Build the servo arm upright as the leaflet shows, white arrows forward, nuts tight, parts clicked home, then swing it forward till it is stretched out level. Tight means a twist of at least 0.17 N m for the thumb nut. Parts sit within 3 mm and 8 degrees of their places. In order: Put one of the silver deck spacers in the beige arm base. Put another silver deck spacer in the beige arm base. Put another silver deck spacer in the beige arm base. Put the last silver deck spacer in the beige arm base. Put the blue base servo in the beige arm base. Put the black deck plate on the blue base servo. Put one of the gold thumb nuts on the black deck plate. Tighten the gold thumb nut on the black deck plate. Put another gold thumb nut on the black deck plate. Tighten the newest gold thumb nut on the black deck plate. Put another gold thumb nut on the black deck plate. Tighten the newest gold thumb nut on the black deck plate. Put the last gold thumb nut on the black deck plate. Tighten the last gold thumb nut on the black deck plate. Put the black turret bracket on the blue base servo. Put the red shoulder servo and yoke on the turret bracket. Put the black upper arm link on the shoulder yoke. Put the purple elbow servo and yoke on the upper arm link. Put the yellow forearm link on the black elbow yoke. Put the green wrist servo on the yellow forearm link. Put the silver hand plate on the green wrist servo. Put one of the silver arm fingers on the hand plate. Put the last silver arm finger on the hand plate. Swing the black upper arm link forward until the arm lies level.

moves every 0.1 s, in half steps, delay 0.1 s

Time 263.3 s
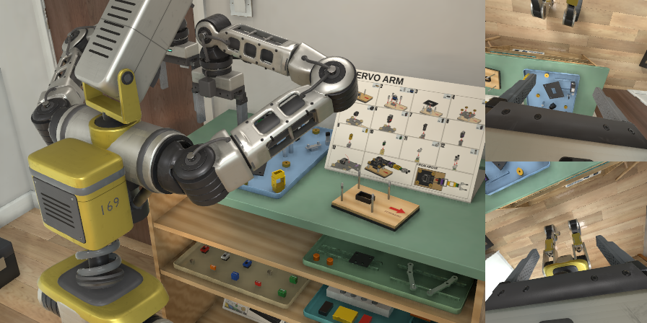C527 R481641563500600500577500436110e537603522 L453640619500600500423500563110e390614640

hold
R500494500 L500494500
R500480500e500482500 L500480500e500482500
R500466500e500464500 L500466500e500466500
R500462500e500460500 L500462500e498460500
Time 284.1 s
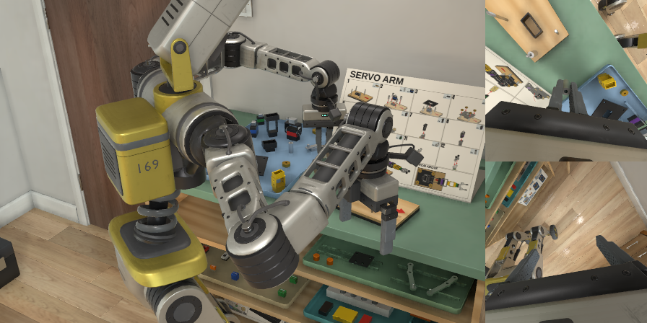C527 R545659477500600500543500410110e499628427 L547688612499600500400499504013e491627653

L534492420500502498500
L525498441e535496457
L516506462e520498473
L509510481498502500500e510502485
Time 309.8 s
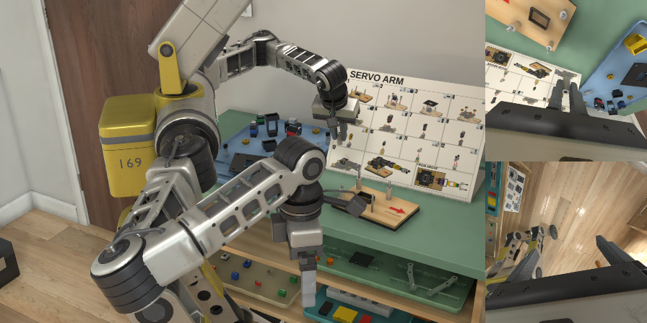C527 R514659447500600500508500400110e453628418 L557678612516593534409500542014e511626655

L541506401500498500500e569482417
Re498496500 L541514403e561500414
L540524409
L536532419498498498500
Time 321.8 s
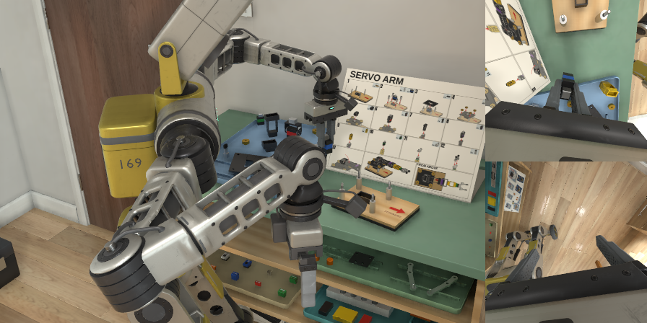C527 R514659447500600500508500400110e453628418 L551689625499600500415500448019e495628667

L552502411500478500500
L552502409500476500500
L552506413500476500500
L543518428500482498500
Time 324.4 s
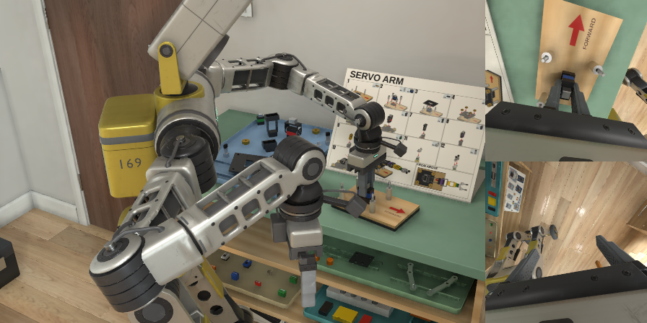C527 R514658447500600500508500400110e453627418 L569708595500600500432500426019e519639644

hold
hold
L500506500
L500502500
L500498500
L500496500
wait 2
L500498500
L500500500500500500515
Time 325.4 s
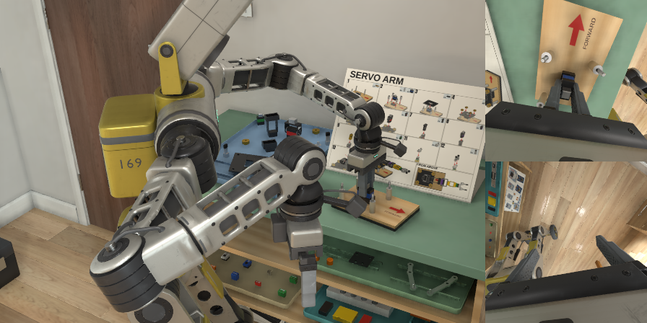C527 R514659447500600500508500400110e453628418 L569708595500600500432500426019e519639645

L500500500500500500514
hold
hold
L500498500
L500488500e502488500
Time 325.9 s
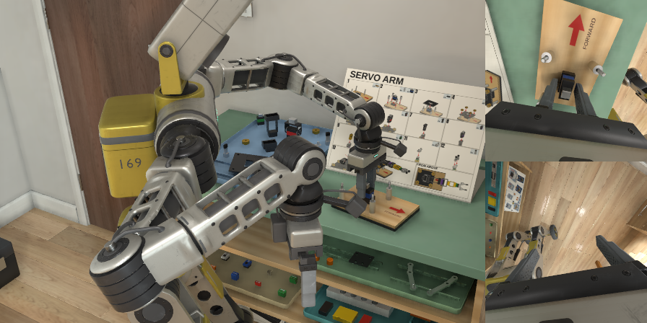C527 R514659447500600500508500400110e453628418 L569708595500600500432500426033e519639645

L500472500e502482502
L497450504e496472512
L491436509500504500500
L475446520500510502500
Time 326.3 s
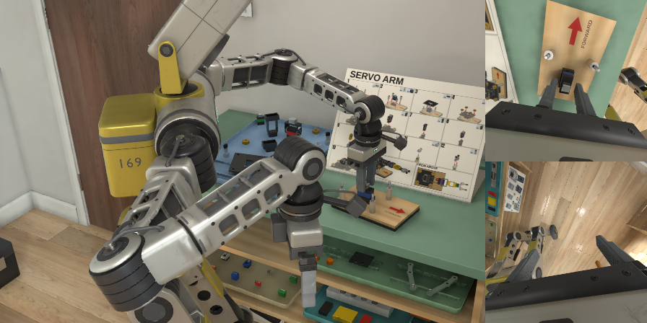C527 R514659447500600500508500400110e453628418 L569700596501600500432500427033e518633647

L456468534498516502500
L440488550498522502500
L428500560497528504540
L421504565497530504540
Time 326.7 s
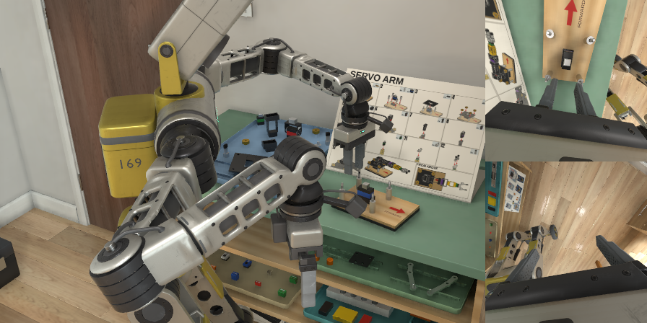C527 R514659447500600500508500400110e453628418 L558694604500600499422499437036e507631659

L421504565499530504540
L421504565499530504537
L421504565499530506500
L421504565499530506500
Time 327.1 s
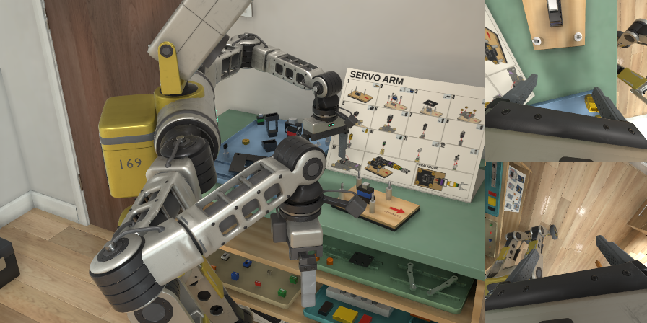C527 R514659447500600500508500400110e453628418 L540695619497600498410497457110e488630670

L421504565499530504500
L421502567499530504500
L421502567499530506500
L421508565499530506500
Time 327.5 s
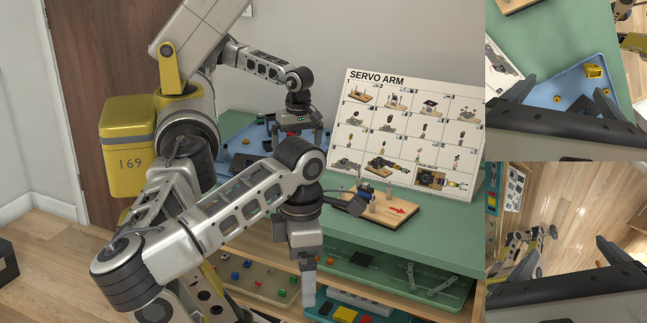C527 R514659447500600500508500400110e453628418 L523695633494600498402494479110e465628676

L424514563499530504500
L424524563499530504500
L428532562501528504500
L437532555501524504500
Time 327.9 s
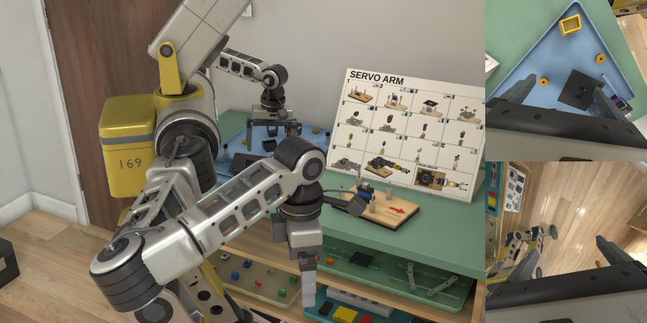C527 R514659447500600500508500400110e453628418 L505699648491600500400491502110e445625675

L449526545502520502500e447492488
L463522531502514502500
L479520517500508502500
L491518509500504502500
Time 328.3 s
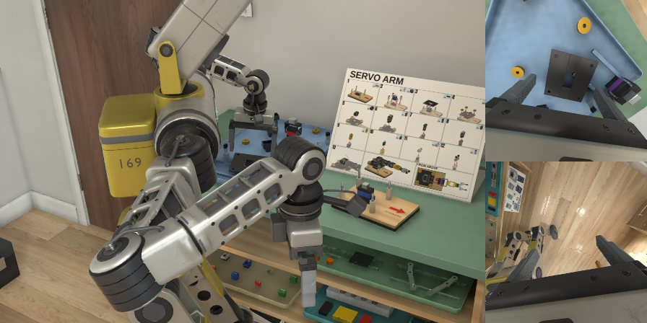C527 R514658447500600500508500400110e453627418 L495705656489599502402489516110e437623673

L497514504
L500508500
L500504500
hold
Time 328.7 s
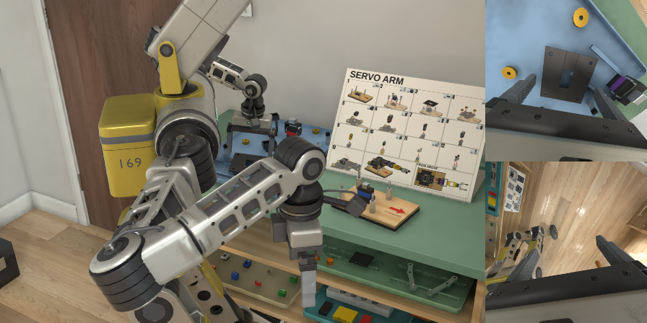C527 R514659447500600500508500400110e453627418 L494708657488599502402488517110e437623673

hold
hold
L498510500
L498522500
L498526502
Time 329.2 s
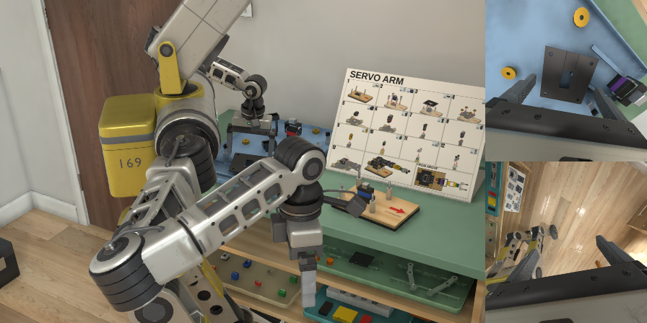C527 R514659447500600500508500400110e453627418 L494709657488599502402488517110e438623673

L498524502
L498518500
L498512500
L498506500
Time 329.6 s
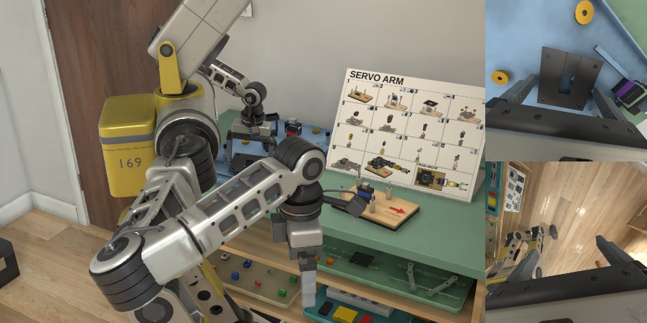C527 R514659447500600500508500400110e453627418 L494714657488599502402488517110e440624674

L500504500
hold
hold
L500500500500500502481
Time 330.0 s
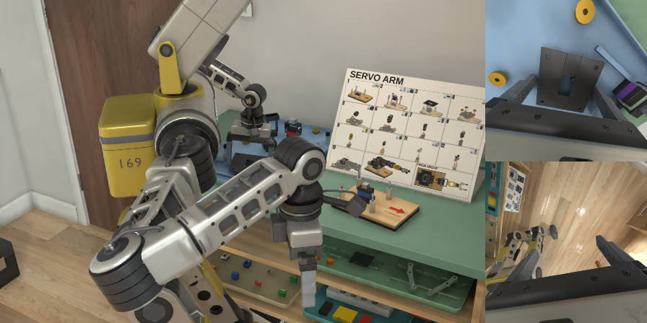C527 R514659447500600500508500400110e453627418 L494715657488599502402488517110e440624674

hold
hold
hold
L500498500
L500488500
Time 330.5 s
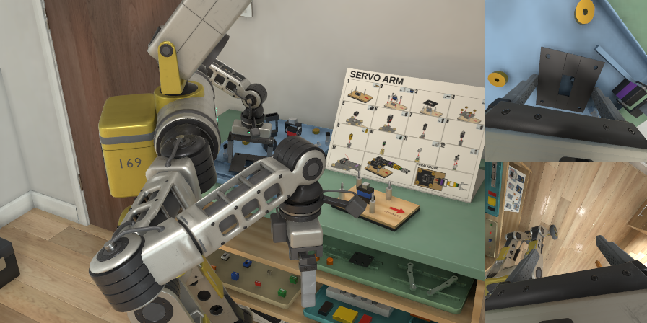C527 R514659447500600500508500400110e453627418 L494715657488599502402488517103e441624674

L502472498
L511450492502496498500
L525434480500490498500
L544438462500482498500
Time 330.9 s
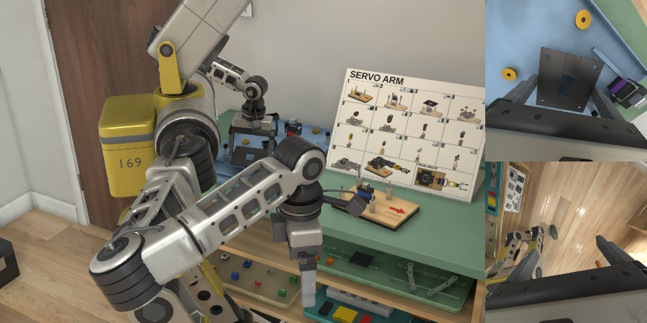C527 R514659447500600500508500400110e453627418 L496705655489599502401489513103e439623673

L563452447500476498500
L572460440500472498500
L576466437499470496500
L579476435499470496500
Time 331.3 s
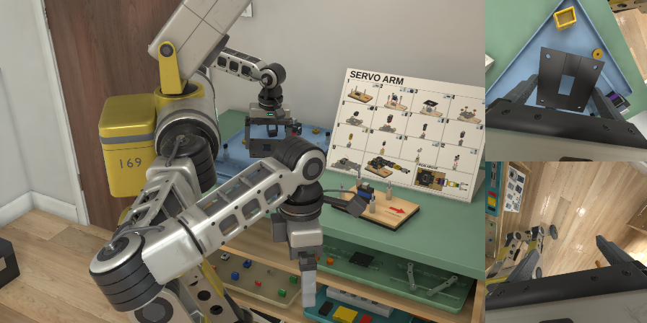C527 R514659447500600500508500400110e453627418 L512695642491600500401491492103e455626676

L579484435501470496500
L579492435501468496500e602506491
L580494435501468494500
L580496435501470494500
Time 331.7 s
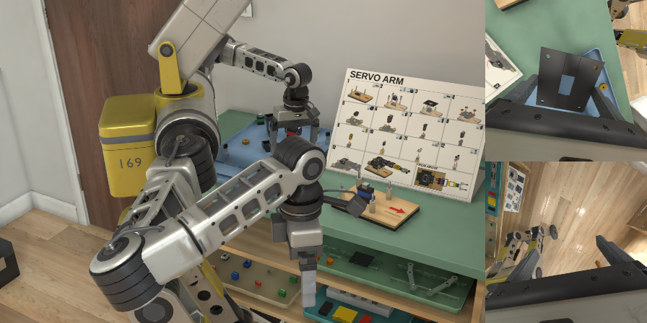C527 R514659447500600500508500400110e453627418 L527693629493600498404493471103e472628675

L579498435501470496500
L579496435501468496500
L579496435503468494500
L579496435503470494500
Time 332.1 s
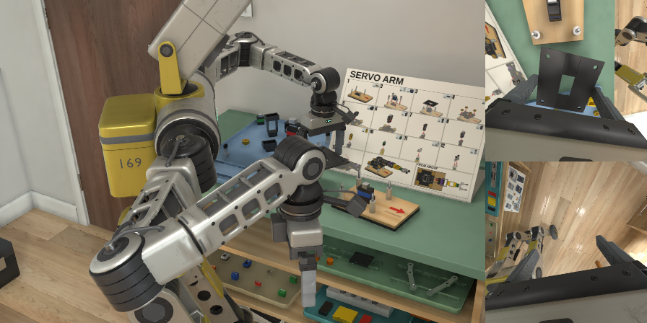C527 R514659447500600500508500400110e453627418 L547692613497600499416497447103e498630665

L578496437503470496500
L569498444503472496500
L558498452501478496500
L541502468501484496500
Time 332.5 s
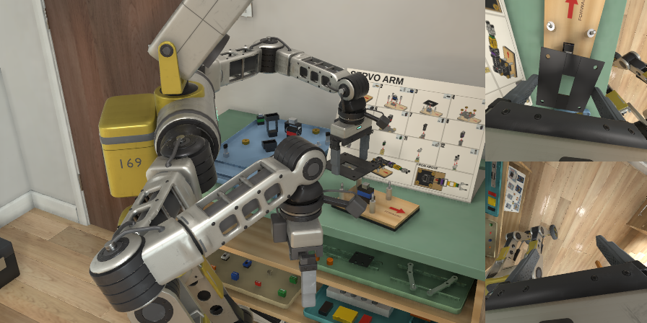C527 R514659447500600500508500400110e453627418 L563692600499600500428499430103e513631653

L525508480500490498500
L512510490
L505510497500498500500
L502508500
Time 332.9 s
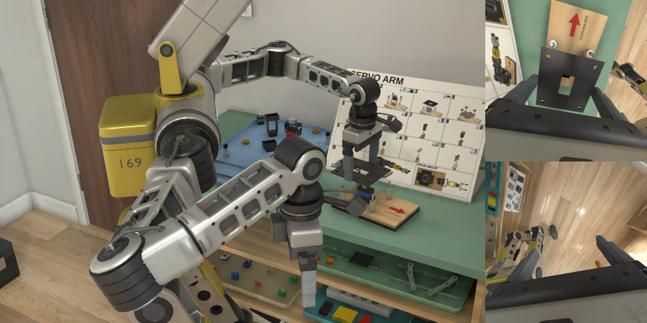C527 R514659447500600500508500400110e453627418 L566694598500600500432500427103e516632649

hold
hold
L500500500
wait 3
L505504495
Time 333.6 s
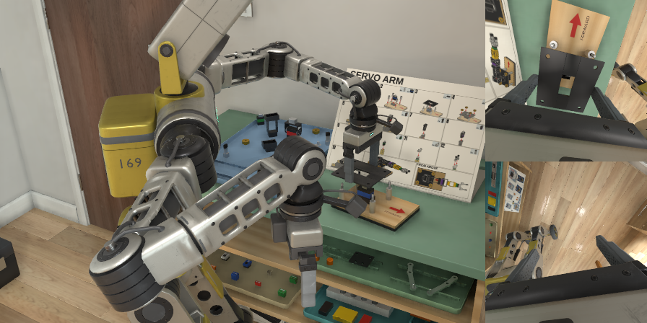C527 R514659447500600500508500400110e453627418 L566694598500600500432500427103e516633649

L510510489500502498500
L512516488
L512518490
L507518495
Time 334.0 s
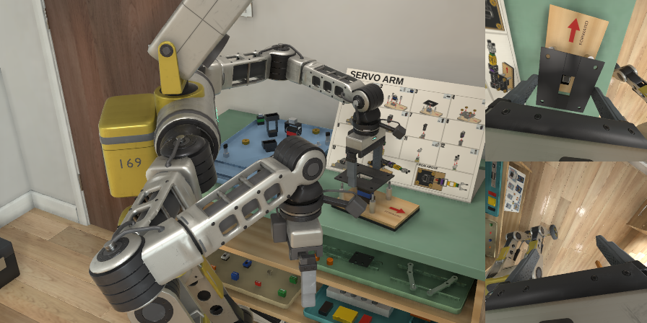C527 R514659447500600500508500400110e453627418 L569698595500600500431500427103e518634646

L502516498
L500514500
L500510500
L500506500
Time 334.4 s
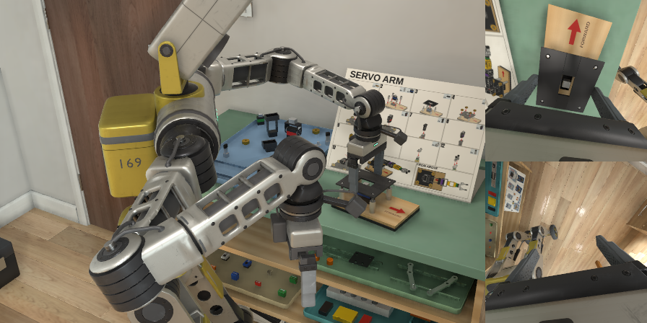C527 R514659447500600500508500400110e453627418 L569701595501600500431501427103e519636646

hold
hold
hold
L500504500
L500508500
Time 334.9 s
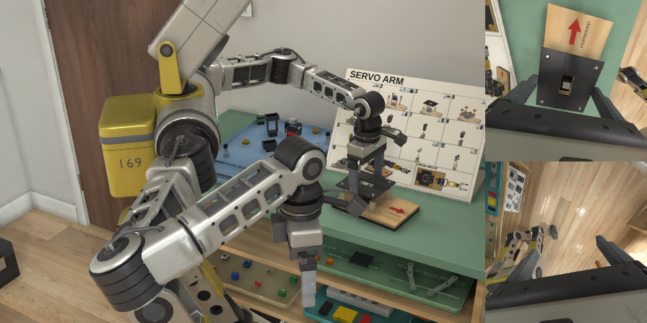C527 R514659447500600500508500400110e453627418 L569702595501600500431501427103e519636646

L500512500
L500514500
L500512500
L500508500
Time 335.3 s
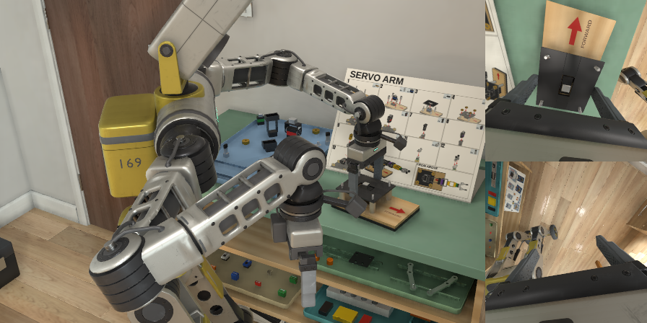C527 R514659447500600500508500400110e453627418 L569705595501600500431501427103e519637645

L500504500
hold
hold
L500504500500500500514
hold
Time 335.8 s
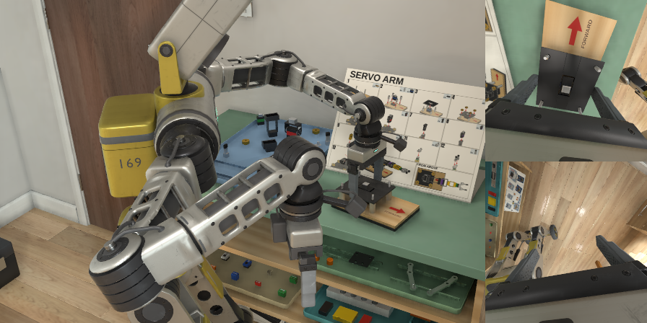C527 R514659447500600500508500400110e453627418 L569705595500600500431500427103e519637645

hold
hold
L500492500e502488500
L500478500
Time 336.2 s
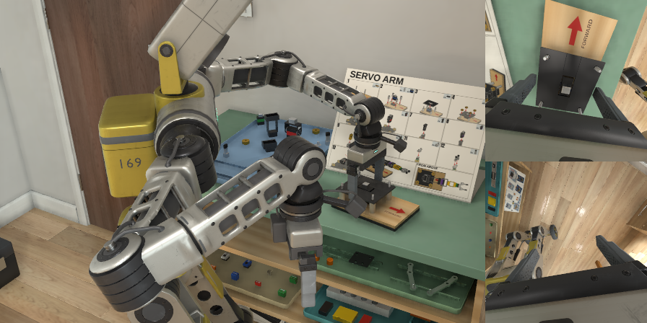C527 R514659447500600500508500400110e453627418 L569705595500600500431500427110e519638645

L495458505500502500500
L485438516500506500500
L471434534500514500500
L454446554500522500500
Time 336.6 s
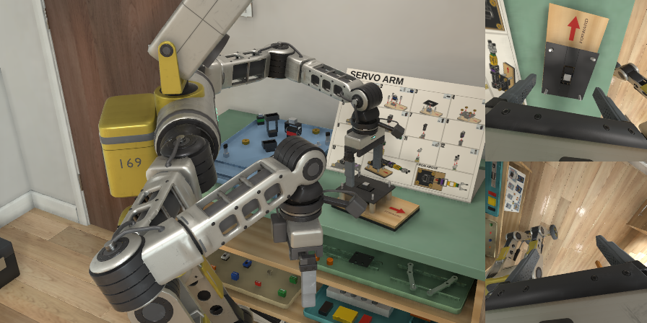C527 R514659447500600500508500400110e453627418 L566693599501600500427500431110e515631651

L443462570500528500460
L439474580500532502460
L441486586502534502460
L444494591502536500471
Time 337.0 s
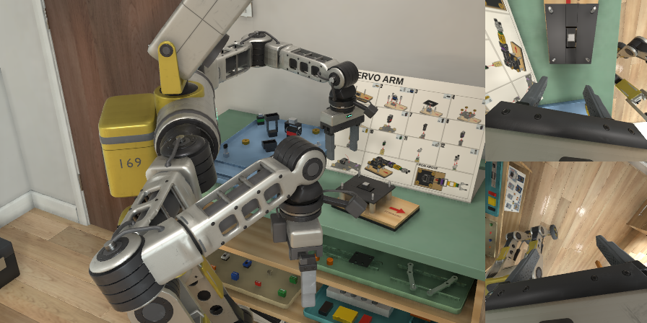C527 R514659447500600500508500400110e453627418 L553686616501600500413501450055e499628665

L450498594500536500500
L455500596500536502500
L463500598500536502500
L471500599500538502500
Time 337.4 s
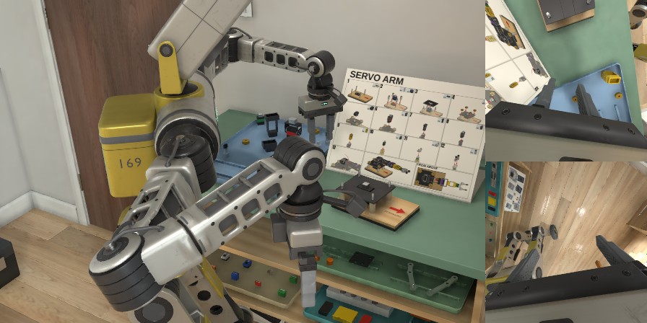C527 R514659447500600500508500400110e453627418 L543686637501600500403501476041e480627673

L479500600502538500500
L485498601502536500500
L492494604500536500500
L501488603500538500500
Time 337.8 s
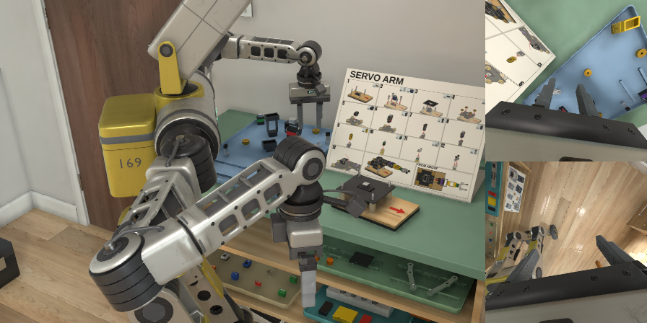C527 R514659447500600500508500400110e453627418 L539685660501600499400501504041e468627676

L509486604502538500500
L515486603502536500500
L519500600502536500500
L524522597502534500500e537500495
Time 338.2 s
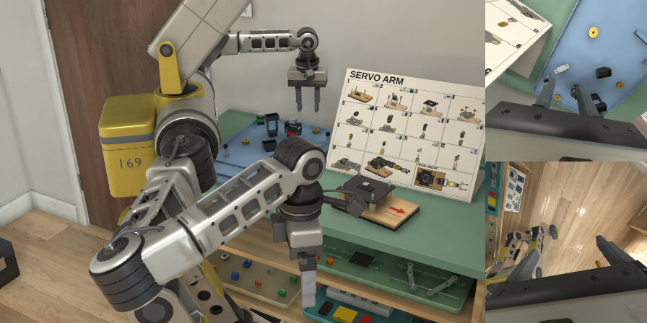C527 R514659447500600500508500400110e453627418 L541683683500600499405501532041e470627675

L527546589502530500500e548504493
L528562581502528500500e557512486
L528570571502524500500
L524572558502520498500
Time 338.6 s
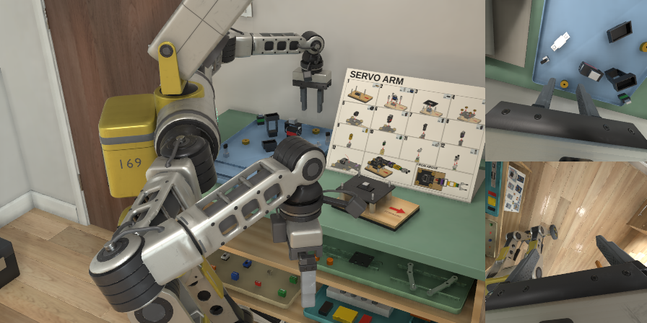C527 R514659447500600500508500400110e453627418 L547696701500600499414500551041e482630673

L518566539502516498500
L511552520
L505536507
L502524502
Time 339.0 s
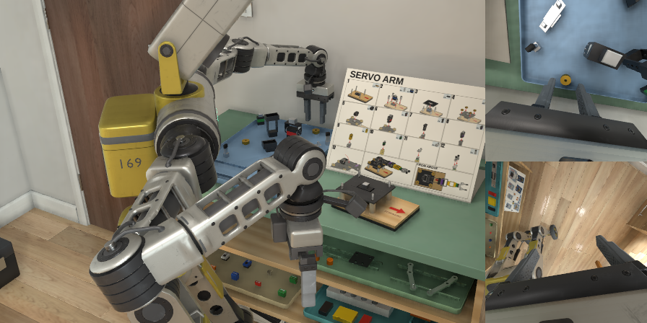C527 R514659447500600500508500400110e453627418 L549707707500600500418500557041e490635669

L502514500
L502506498500502500500
L502502498
L500502500
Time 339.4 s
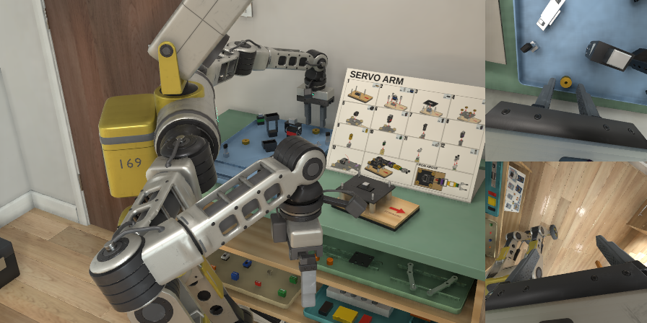C527 R514659447500600500508500400110e453627418 L549709707500600500418500557041e491636668

hold
hold
hold
L502506502500502500500
L501516504500506500500
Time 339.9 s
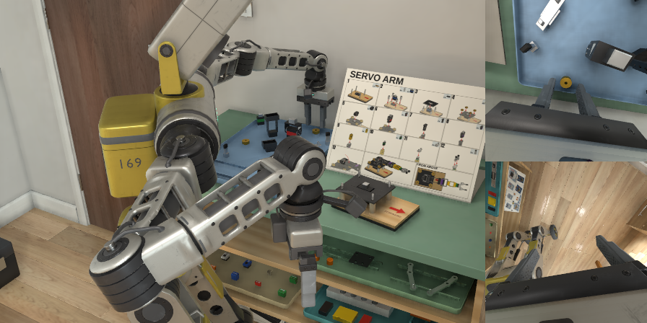C527 R514659447500600500508500400110e453627418 L549709707500600500418500557041e492636668

L501524504
L502528502500502500500
L502522500
L500514500
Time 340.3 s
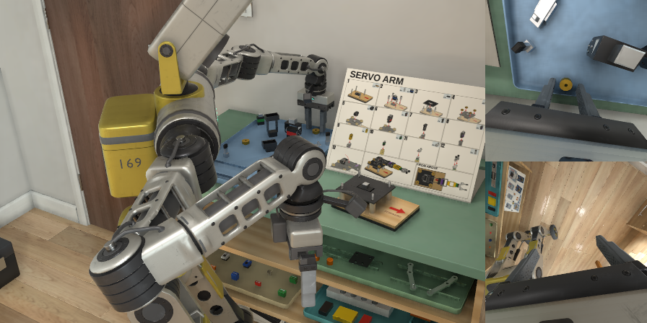C527 R514659447500600500508500400110e453627418 L550715708500600500420500560041e495640666

L500506500
L500502500
hold
L500502500500500500471
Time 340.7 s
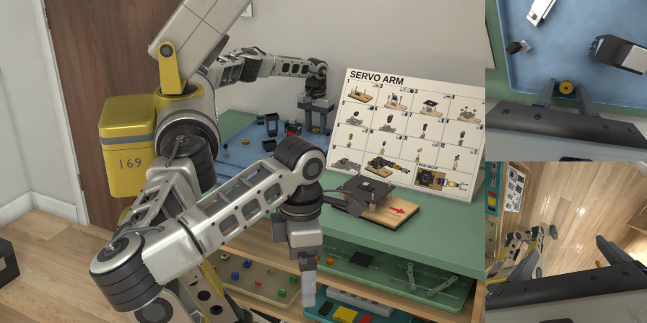C527 R514659447500600500508500400110e453627418 L550716708500600500420500560041e495640665

hold
L500500500
hold
L500492500
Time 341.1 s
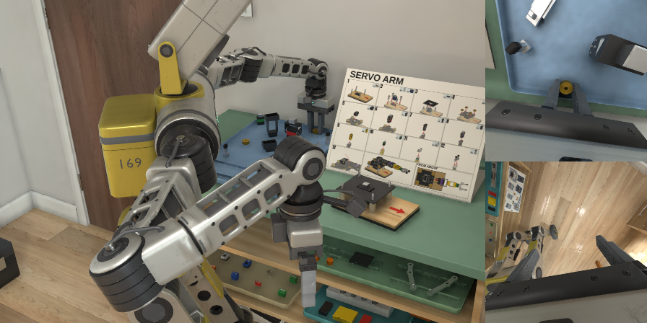C527 R514659447500600500508500400110e453627418 L550716708500600500420500560023e495640665

L500478500
L498458498500496500500
L495438493500490500500
L492434485500480500500
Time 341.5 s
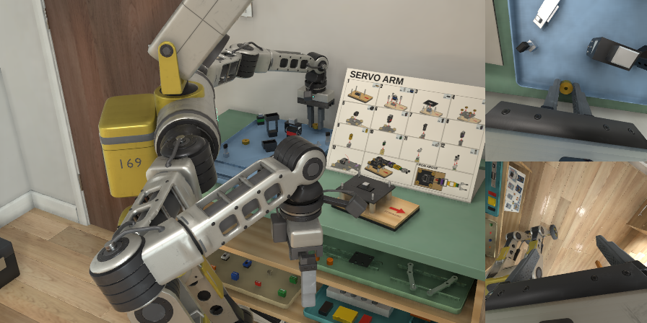C527 R514659447500600500508500400110e453627418 L549707707500600500418500557023e490635669

L491442476500470500500
L490452472500464502500
L490456470498464502500
L490460470498464500500
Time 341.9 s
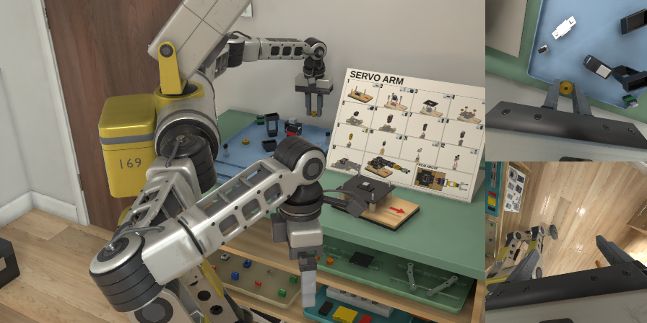C527 R514659447500600500508500400110e453627418 L547696701500600500406500534023e482630672

L490466470500462500500
L490476470500462500500
L493484469500464500500
L495490469500464500500
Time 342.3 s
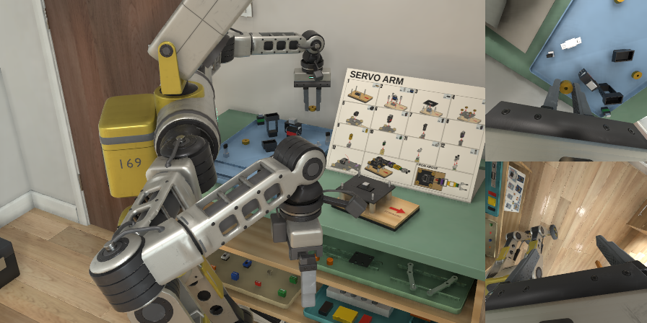C527 R514659447500600500508500400110e453627418 L545690696500600500400500510023e477628674

L495494467498464500500
L495498467498462500500
L495500465500462500500
L495498463500464500500
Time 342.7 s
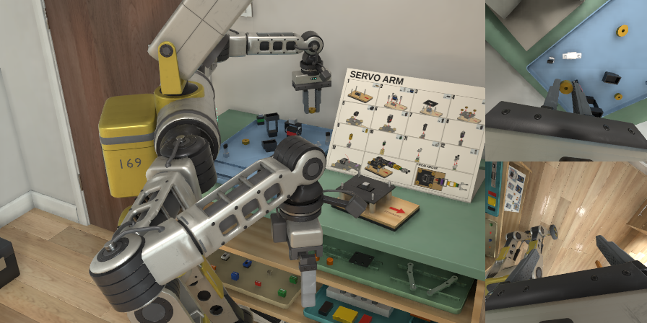C527 R514659447500600500508500400110e453627418 L544689688500600500402500481023e474628675

L495498465498464500500
L497498465498462500500
L500498462500462502500
L500498462500464502500
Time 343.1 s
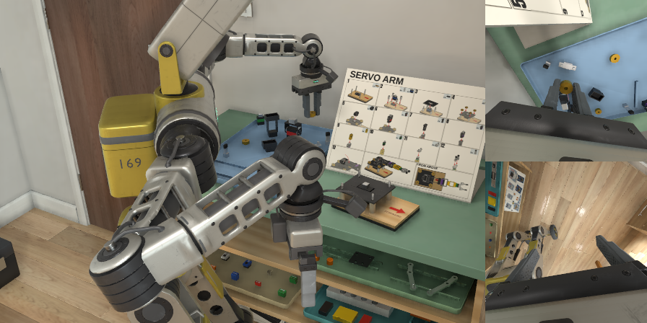C527 R514659447500600500508500400110e453627418 L544689679500600500413500451023e472628675

L502498462500464500500
L502498462500464500500
L502496460500464500500e504494501
L504496458500462500500e506494501
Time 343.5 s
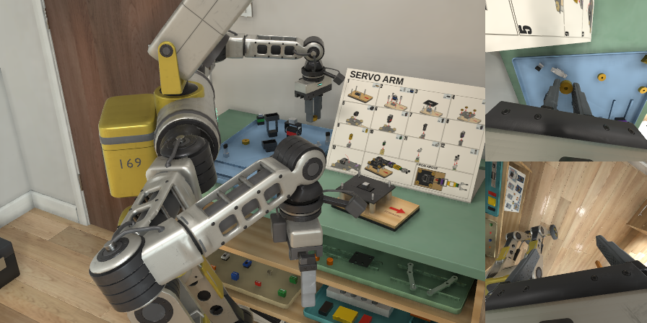C527 R514658447500600500508500400110e453627418 L544688670500600500430500429023e472627675

L504498458500462500500e508496499
L504498458498464500500
L504496458498464500500
L505498456500462500500
